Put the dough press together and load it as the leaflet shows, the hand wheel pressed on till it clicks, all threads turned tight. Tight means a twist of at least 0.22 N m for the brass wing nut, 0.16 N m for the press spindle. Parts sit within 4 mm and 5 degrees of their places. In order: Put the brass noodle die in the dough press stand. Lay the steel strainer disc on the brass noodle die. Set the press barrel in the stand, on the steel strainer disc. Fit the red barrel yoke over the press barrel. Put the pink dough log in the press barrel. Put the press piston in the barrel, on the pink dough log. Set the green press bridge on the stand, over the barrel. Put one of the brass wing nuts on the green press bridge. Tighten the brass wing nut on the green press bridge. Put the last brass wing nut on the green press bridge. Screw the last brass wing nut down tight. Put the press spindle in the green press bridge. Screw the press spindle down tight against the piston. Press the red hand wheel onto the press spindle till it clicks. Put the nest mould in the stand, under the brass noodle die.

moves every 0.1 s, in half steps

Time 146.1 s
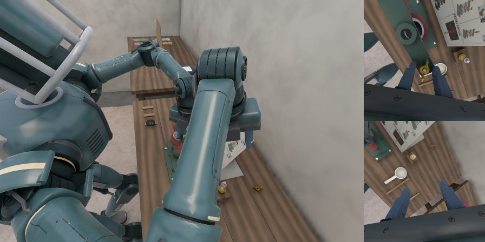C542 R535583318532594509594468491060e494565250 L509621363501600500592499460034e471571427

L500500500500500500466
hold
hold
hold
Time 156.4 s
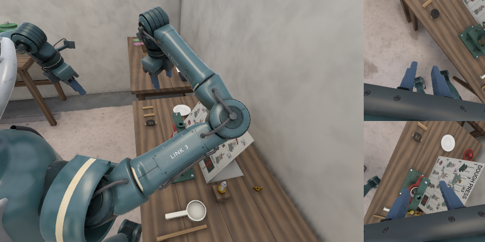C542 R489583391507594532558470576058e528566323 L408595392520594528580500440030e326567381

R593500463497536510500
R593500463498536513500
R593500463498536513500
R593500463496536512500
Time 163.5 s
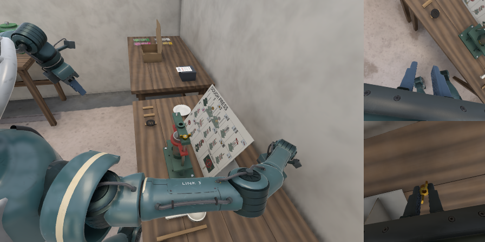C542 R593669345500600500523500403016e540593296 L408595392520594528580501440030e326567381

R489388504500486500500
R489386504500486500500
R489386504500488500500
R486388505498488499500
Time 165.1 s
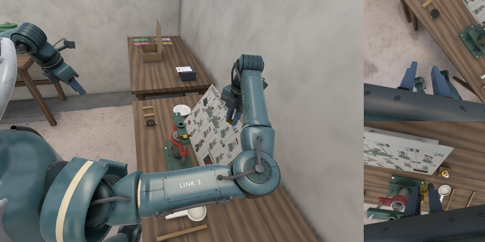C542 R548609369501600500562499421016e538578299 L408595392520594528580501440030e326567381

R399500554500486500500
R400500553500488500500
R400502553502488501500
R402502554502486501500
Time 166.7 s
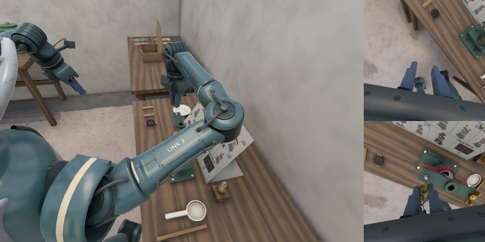C542 R498611394500600500578500437016e527568327 L408595392520594528580501440030e326567381

R477486470
R479490474
R488494486
hold
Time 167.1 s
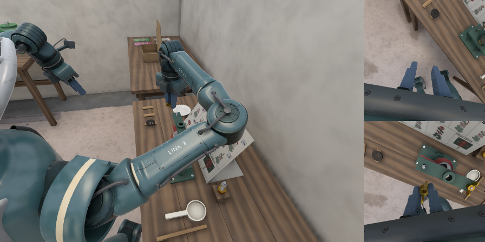C542 R495609390500600500578500437016e528567324 L408595392520594528580501440030e326567381

hold
hold
R505492506
R510482513
R517468520
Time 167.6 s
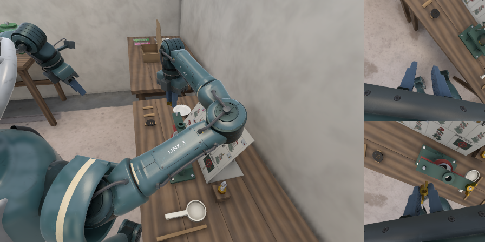C542 R496608391500600500578500437016e527567325 L408595392520594528580501440030e326567381

R519462524
R516468522
R511480516
R505490506
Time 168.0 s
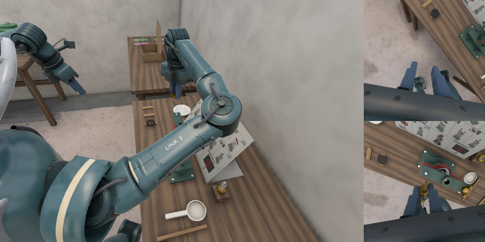C542 R499601396500600500578500437016e525564328 L408595392520594528580501440030e326567381

hold
hold
R500500500
R500502500
R503514500
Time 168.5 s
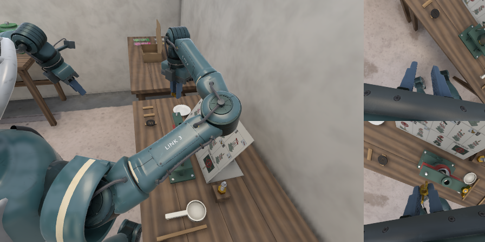C542 R499601396500600500578500437016e524564328 L408595392520594528580501440030e326567381

R504530501
R506546499
R508556499e513518490
R506556499502500501500e513516490
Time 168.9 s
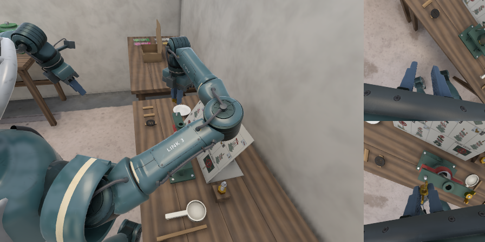C542 R500608396500600500578500437016e527567327 L408595392520594528580501440030e326567381

R506550499
R503540500
R500530500
R500520500
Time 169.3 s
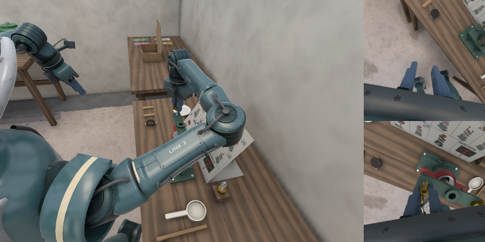C542 R501618395500600500578500437016e528571326 L408595392520594528580501440030e326567381

R500514500
R500512500
R500512500500508500500
R500508500499546502500
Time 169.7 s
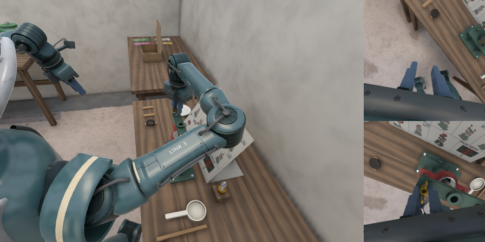C542 R501621395500600500577500436016e529572326 L408595392520594528580501440030e326567381

R500504500499588502500
R500504500499612502500
R500504500499618502500e497488498
R500504500499618502500
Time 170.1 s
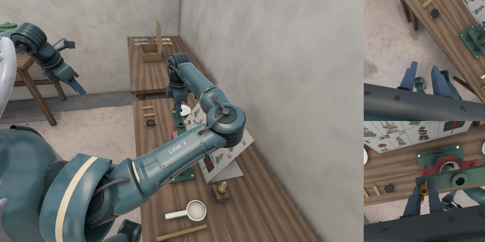C542 R501621395500600500516500401016e528570326 L408595392520594528580501440030e326567381

R500504500499610502500
R500504500500570500500
R500504500500528500500
hold
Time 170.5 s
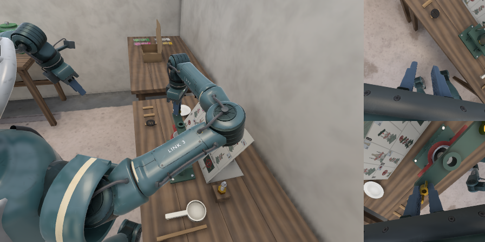C542 R501621395500600500465500406016e528569325 L408595392520594528580501440030e326567381

hold
R500500500
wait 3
R500500500500500500510
hold
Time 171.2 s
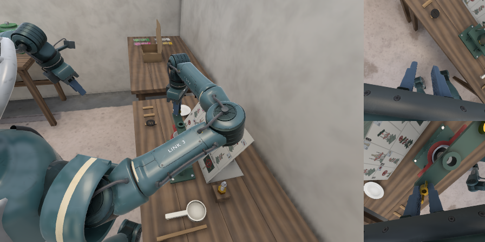C542 R501621395500600500464500407016e528569325 L408595392520594528580501440030e326567381

hold
hold
R499500502500500500524
R488490523500492500500
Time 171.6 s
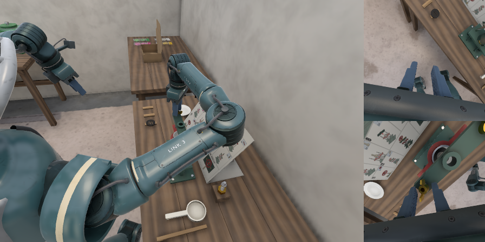C542 R501621395500600500464500407034e528569326 L408595392520594528580501440030e326567381

R474478548500482500500
R480480560500474500500
R503492552500474500500
R530500533500474500500
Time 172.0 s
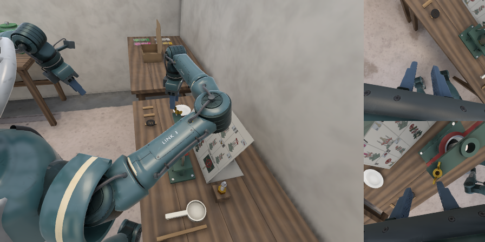C542 R498618406500600500479500402050e521568335 L408595392520594528580501440030e326567381

R549500512500474500500
R546500485501474498500
R531500466503474500500
R501500456503474500500
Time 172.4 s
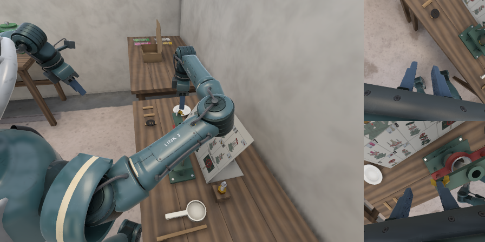C542 R507618404500600500498500400050e525570331 L408595392520594528580501440030e326567381

R470500457500474500500
R446500475498474499500
R436500495498474499500
R446502519500474500500
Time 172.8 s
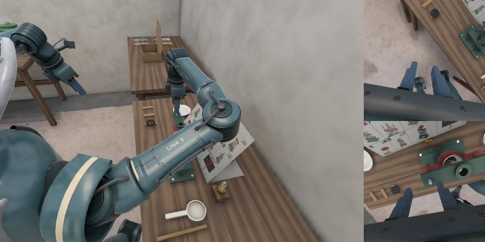C542 R498618399500600500517500402050e526569329 L408595392520594528580501440030e326567381

R467502538500474500500
R500500543500474500500
R528500539500474500500
R544500518500476500500
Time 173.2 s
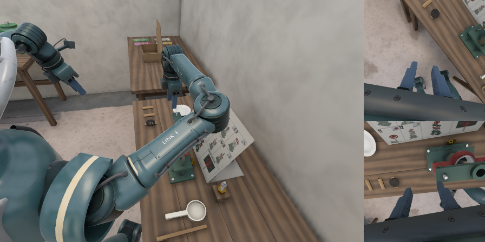C542 R496618407500600500536500407050e521570336 L408595392520594528580501440030e326567381

R548502493500474500500e513500482
R531500468500474500500
R507500450501474498500
R476500449501474498500
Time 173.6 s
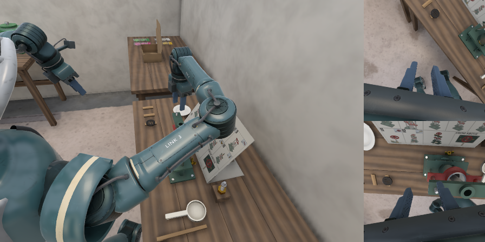C542 R502618401500600500553500415050e525570330 L408595392520594528580501440030e326567381

R453500459500474500500
R444500485500474500500
R448500509500476500500
R469502532499474502500
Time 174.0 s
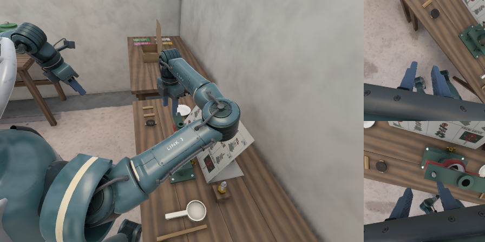C542 R492618397500600501568500426050e525570330 L408595392520594528580501440030e326567381

R493502545499474502500
R523500542500474500500
R541500526501474498500
R545500497501474498500
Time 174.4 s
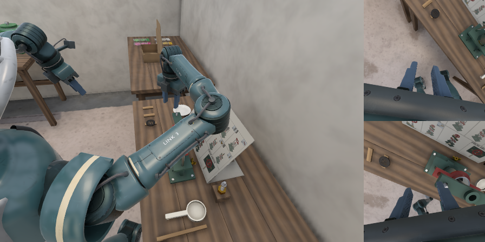C542 R495618405500600500581500441050e522571335 L408595392520594528580501440030e326567381

R536500469500476500500
R514500448500476500500
R489500439501474498500
R465500451501474498500
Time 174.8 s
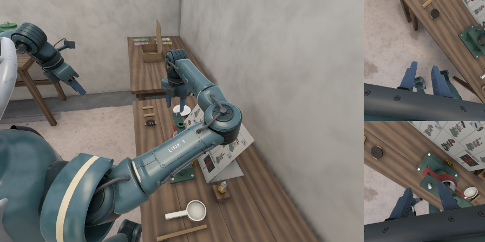C542 R498619396500600501590500457050e528572327 L408595392520594528580501440030e326567381

R450500473500474500500e500492497
R452502504497474500500
R466502529498474499500
R491502546500474500500
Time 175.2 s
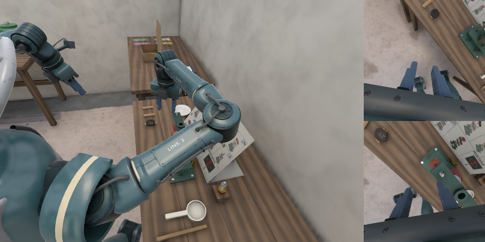C542 R489619395500600500597500475050e526571330 L408595392520594528580501440030e326567381

R515500546500474500500
R537500528500474500500
R546500502500474500500
R541500469500474500500
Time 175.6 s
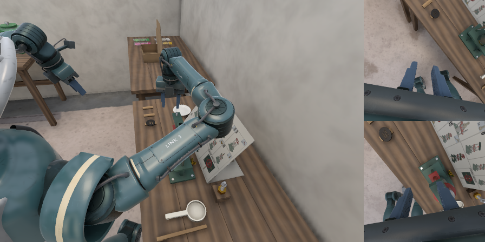C542 R495619401500600500600500494050e525572333 L408595392520594528580501440030e326567381

R527500445500474500500
R501500438501474498500
R481500448501476498500
R497500490500484500500
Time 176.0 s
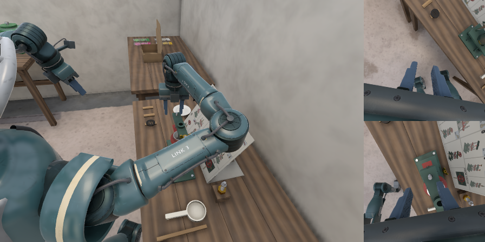C542 R497619390500600501599500513050e530574324 L408595392520594528580501440030e326567381

R531500536
R536502542e487494520
R517502520
hold
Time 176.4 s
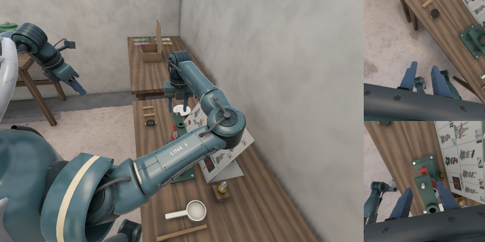C542 R502619395500600500599500515050e529573326 L408596393520594528580500440030e326567381

hold
R516492502500500500480
R536484499502500501474
R558486473505500504500
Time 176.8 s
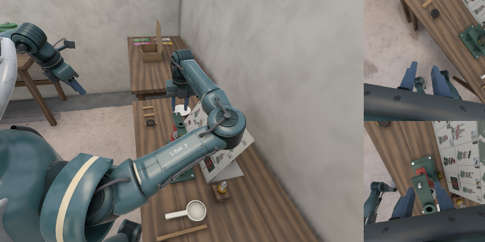C542 R505617396499600501599500515035e529573325 L408595392520594528580500440030e326567381

R574496445508500509500
R581504426510502513500
R580506420510502513500
R577508421512500511500
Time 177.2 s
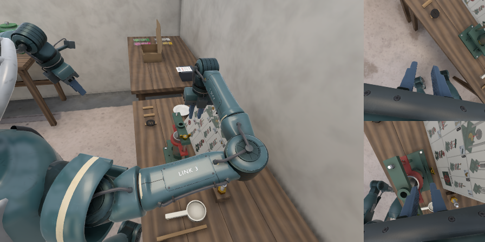C542 R521617382492599507599507515024e538580306 L408595392520594528580500440030e326567381

R576510422512500511500
R571524426510502513500
R559540439507502510500
R531564468505500506500
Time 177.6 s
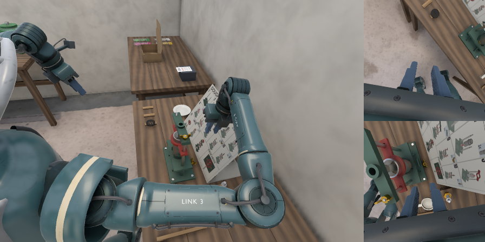C542 R533621368484598515598514515024e540589286 L408595392520594528580500440030e326567381

R505584494
R489592512
R485592516
R482592517
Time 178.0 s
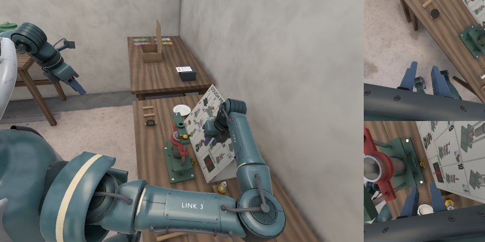C542 R534641367482597516598515515024e540591283 L408595392520594528580501440030e326567381

R482590517
R485580514
R488568513
R489558512e501498518
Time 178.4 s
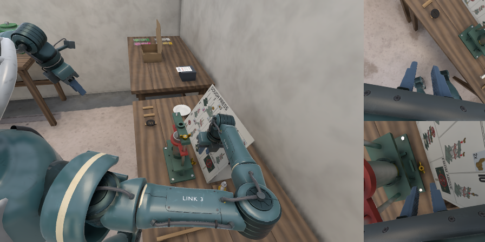C542 R531658370482597516598515515024e540592287 L408595392520594528580501440030e326567381

R490556510e501498518
R490554510e502500521
R490554510e500502523 Le501500498
R491544508
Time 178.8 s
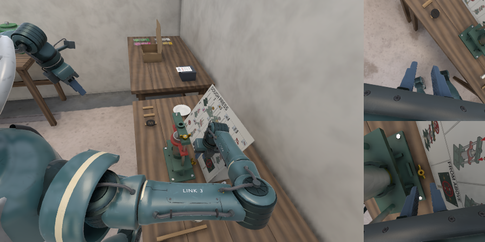C542 R529668371482597516598515515024e540592292 L408595392520594528580501440030e326566381

R495534506
R496518502
hold
R500500500
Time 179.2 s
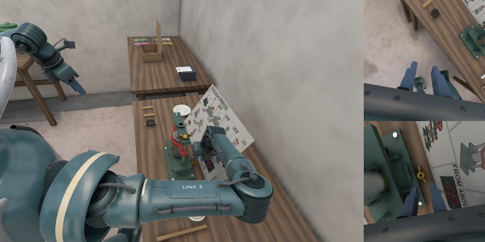C542 R528674372483597516598515515024e540593294 L408595392520594528580501440030e326566381

hold
R499502502
R498510503
R495522504
R494534505499502502500
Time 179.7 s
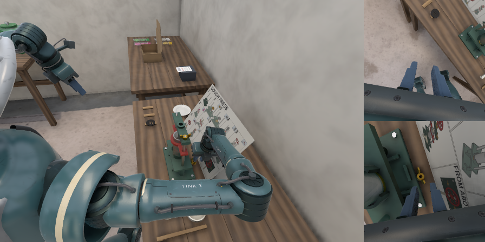C542 R528676373483597516598515515024e540593295 L408595392520594528580501440030e326566381

R492540507
R492534507
R492528504
R496520502
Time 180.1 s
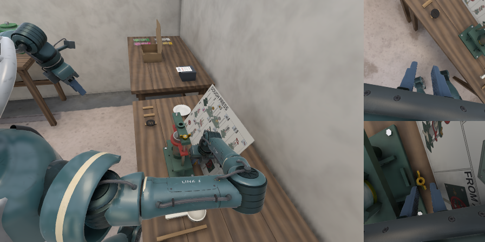C542 R526683374482597516598516514024e540595299 L408595392520594528580501440030e326566381

R498516503
hold
hold
R500500500
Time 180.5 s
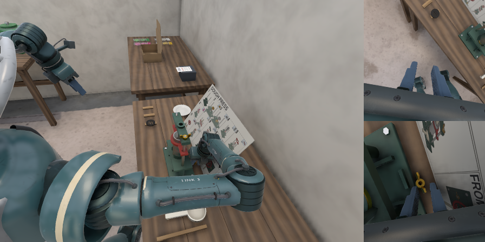C542 R526685374482597516598515514024e540595300 L408595392520594528580501440030e326566381

R500500500500500500476
hold
hold
hold
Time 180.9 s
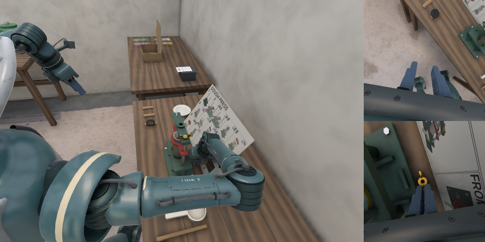C542 R526685374482597516598515514004e540595300 L408595392520594528580501440030e326566381

hold
hold
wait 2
R501488498
R504476495
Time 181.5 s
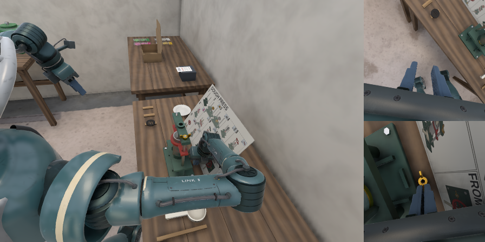C542 R526684374482597516598515514003e540595300 L408595392520594528580501440030e326566381

R506464495
R508458493
R509456492
R509456492
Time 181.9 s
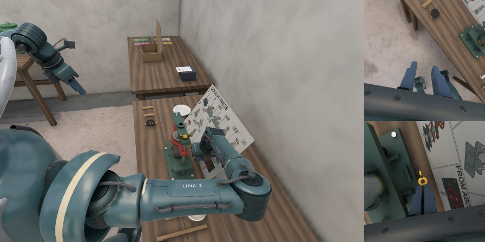C542 R528675373482597516598516514003e540594295 L408595392520594528580501440030e326566381

R508464493
R505476496
R503488500
R500496500
